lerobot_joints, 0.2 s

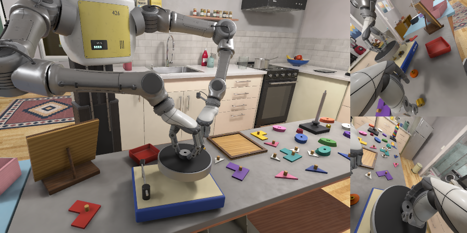R joints 59 36 -64 86 -128 53 -154, 650 -16 162, 0 0 -100, 80 60 0, 29, tips 15 29 134, 25 73 136, 6 75 135, -11 69 131. L joints 65 64 -116 101 -16 4 79, 521 214 79, 0 0 -100, -35 94 0, 39, tips 12 -10 134, 16 -85 135, 6 -47 80, -11 -44 72. Torso joints 846. Camera 1049 -419 504, -69 62 -37, 66 75 3
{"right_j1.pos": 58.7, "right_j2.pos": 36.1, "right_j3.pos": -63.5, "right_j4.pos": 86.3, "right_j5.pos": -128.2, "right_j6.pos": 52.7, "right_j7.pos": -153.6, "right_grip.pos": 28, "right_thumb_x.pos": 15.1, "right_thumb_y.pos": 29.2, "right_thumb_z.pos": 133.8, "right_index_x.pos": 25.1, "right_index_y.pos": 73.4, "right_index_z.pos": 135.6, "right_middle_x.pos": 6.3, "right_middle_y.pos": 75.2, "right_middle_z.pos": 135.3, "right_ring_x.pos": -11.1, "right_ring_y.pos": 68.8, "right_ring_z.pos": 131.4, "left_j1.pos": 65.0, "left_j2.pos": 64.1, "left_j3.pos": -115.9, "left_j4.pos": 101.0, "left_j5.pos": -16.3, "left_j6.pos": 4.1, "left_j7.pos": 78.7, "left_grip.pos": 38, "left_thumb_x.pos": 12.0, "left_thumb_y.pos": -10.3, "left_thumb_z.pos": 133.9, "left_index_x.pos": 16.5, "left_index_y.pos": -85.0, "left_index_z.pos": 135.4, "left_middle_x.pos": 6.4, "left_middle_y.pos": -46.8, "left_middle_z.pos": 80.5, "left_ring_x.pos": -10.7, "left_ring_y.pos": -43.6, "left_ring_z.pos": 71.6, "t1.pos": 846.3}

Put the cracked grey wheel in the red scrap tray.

{"right_j1.pos": 59.8, "right_j2.pos": 37.9, "right_j3.pos": -62.8, "right_j4.pos": 89.4, "right_j5.pos": -128.0, "right_j6.pos": 55.3, "right_j7.pos": -150.8, "right_grip.pos": 14, "right_thumb_x.pos": 17.1, "right_thumb_y.pos": 65.2, "right_thumb_z.pos": 118.8, "right_index_x.pos": 22.2, "right_index_y.pos": 50.1, "right_index_z.pos": 128.2, "right_middle_x.pos": 6.3, "right_middle_y.pos": 62.9, "right_middle_z.pos": 131.0, "right_ring_x.pos": -11.1, "right_ring_y.pos": 68.7, "right_ring_z.pos": 131.4, "left_j1.pos": 65.0, "left_j2.pos": 64.1, "left_j3.pos": -116.0, "left_j4.pos": 101.1, "left_j5.pos": -16.3, "left_j6.pos": 4.0, "left_j7.pos": 78.7, "left_grip.pos": 25, "left_thumb_x.pos": 14.0, "left_thumb_y.pos": -20.3, "left_thumb_z.pos": 133.9, "left_index_x.pos": 16.5, "left_index_y.pos": -74.0, "left_index_z.pos": 135.4, "left_middle_x.pos": 6.4, "left_middle_y.pos": -46.7, "left_middle_z.pos": 80.4, "left_ring_x.pos": -11.1, "left_ring_y.pos": -42.8, "left_ring_z.pos": 72.2, "t1.pos": 846.4}
